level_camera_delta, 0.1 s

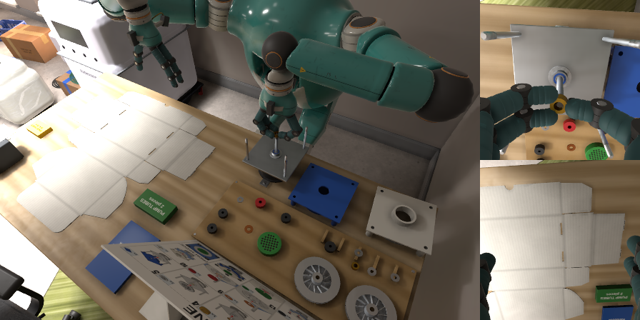R -262 449 709, 0 100 0, 83 0 -56, 126, tips 0 -75 146, 12 74 147, -12 74 147. L 59 535 523, 0 100 0, 83 0 -55, 6, tips 0 13 129, 12 -10 131, -12 -9 131. Base. Camera 1406, -5 77 64, 100 7 0

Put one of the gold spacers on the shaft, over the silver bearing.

L500504500500500500494t500497499i500503499m500503499 B500500500
